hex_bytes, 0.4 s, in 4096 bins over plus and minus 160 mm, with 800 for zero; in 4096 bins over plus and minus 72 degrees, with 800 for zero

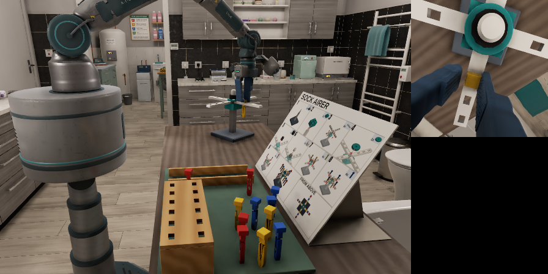R 177 229 1237, -1 100 -1, 75 1 66, 26. Base. Camera 413, 0 31 95, 100 1 0

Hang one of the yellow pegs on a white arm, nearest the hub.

7F27F971E800800800B8D800800800
